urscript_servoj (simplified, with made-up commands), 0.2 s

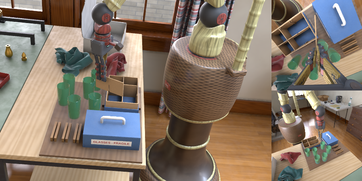R joints -7 16 30 93 2 43 54, 571 75 964, -4 2 -100, 75 66 -2, 2. Torso joints 261. Camera 928 1211 1729, -34 -75 -57, -93 35 11
servoj([-0.1239, 0.2805, 0.5254, 1.6297, 0.0376, 0.7420, 0.9464])
rq_move(252)
set_torso([0.261])

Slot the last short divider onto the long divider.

servoj([-0.1073, 0.2298, 0.5491, 1.6931, 0.0382, 0.7138, 0.7714])
rq_move(255)
